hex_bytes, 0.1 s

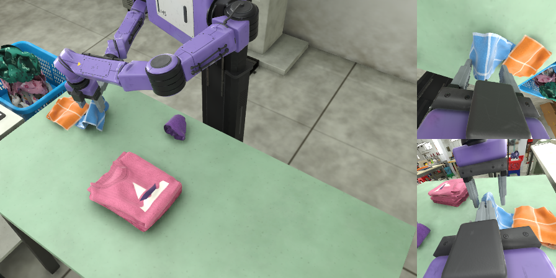R -391 919 1004, -20 14 -97, -98 0 20, 3. L -407 937 954, 5 99 15, -96 0 29, 64. Base. Camera 1835, 0 76 65, 100 0 0

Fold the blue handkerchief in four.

8018187FC800800800FFF8028188117FF7BB8015B7800800800
